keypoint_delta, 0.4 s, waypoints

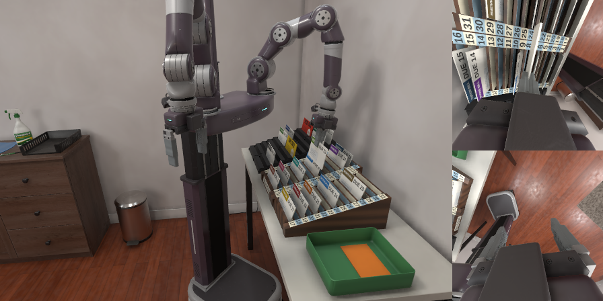R -116 277 681, 0 100 0, -64 0 -77, 94. L 374 428 1109, -17 98 0, -98 -17 -7, 2. Base. Camera 671, -2 37 93, 100 5 0

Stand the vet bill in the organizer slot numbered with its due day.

R500500499500501501500501501 L485532357505500498496499498 B500500500
